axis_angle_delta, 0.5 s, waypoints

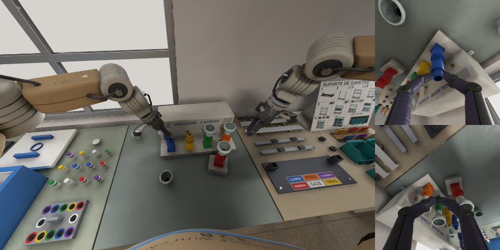R 412 -309 221, 13 18 -98, -81 59 0, 5, tips 0 -11 146, 0 10 147. L 486 43 173, 23 -29 -93, 78 63 -1, 15, tips 0 17 145, 0 -15 145. Base. Head -7 45. Camera 100 -12 609, 69 -8 -72, -12 -99 0

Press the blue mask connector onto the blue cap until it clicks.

right position: 0.0 0.1 0.0; rotation: 0.53 0.81 0.27 0.1; gripper: 0.4; thumb: 0.0 0.0 0.0; index: 0.0 0.0 0.0
left position: 1.0 -1.1 -0.9; rotation: -0.34 -0.93 0.15 0.5; gripper: 0.1; thumb: 0.0 -1.8 -0.8; index: 0.0 2.7 -1.3
base: 0.0 0.0 0.0
